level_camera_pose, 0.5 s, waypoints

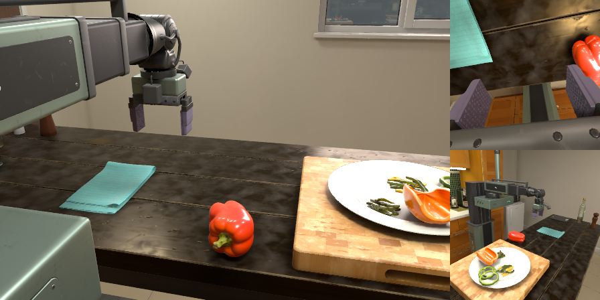R -132 256 767, 0 100 0, 97 0 -23, 94. Base. Camera 453, 0 38 93, 100 1 0
R467564442500600500597500477094 B500500500

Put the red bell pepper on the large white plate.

R502566409500600500600500501094
